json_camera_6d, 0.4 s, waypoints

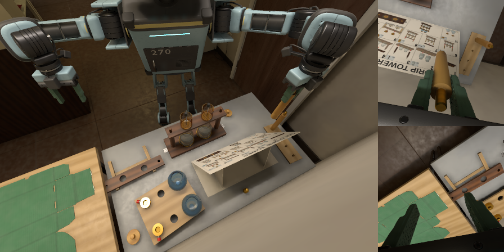R -439 -101 650, 2 66 75, 100 -8 5, 70. L 347 -100 600, -1 53 85, 90 -37 24, 25. Base. Camera 1604, 0 -52 -86
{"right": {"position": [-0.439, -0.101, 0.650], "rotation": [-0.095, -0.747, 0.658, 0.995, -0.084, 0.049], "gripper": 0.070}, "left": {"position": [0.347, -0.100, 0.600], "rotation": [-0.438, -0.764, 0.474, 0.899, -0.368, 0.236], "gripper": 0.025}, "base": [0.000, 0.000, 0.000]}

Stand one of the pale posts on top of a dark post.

{"right": {"position": [-0.440, -0.101, 0.650], "rotation": [-0.095, -0.748, 0.657, 0.995, -0.084, 0.048], "gripper": 0.070}, "left": {"position": [0.194, -0.097, 0.598], "rotation": [-0.438, -0.764, 0.474, 0.899, -0.369, 0.236], "gripper": 0.000}, "base": [0.000, 0.000, 0.000]}
